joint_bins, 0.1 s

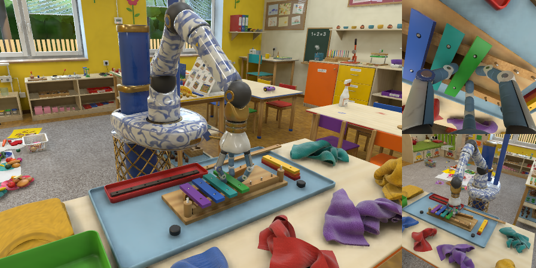R joints 23 41 17 95 -16 46 -79, 550 -94 59, 0 -1 -100, 16 99 -1, 35, tips 0 -31 147, 18 12 146, -19 12 146. Torso joints 464. Base. Camera 1041 -669 466, -70 63 -34, 67 74 1

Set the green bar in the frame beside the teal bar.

128 126 129 128 129 130 128 70 128 127 128 128 128 128 128 128 128 128 128 128 128
